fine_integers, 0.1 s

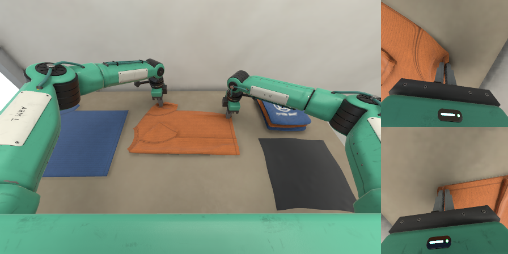R 665 -195 816, 1 1 -100, -100 0 -1, 4. L 752 162 819, 0 1 -100, 100 1 0, 5. Base. Head 0 52. Camera 133 0 1406, 61 0 -79, 0 -100 0
66468,-19512,81591,-22179,22094,-6,430,75192,16220,81894,-22103,-22226,-1,524,0,0,0,-10,9066

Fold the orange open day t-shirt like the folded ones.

66082,-19519,82308,-22031,21938,-357,0,73966,16253,84292,-22213,-22338,-246,712,6,14,2,-10,9066
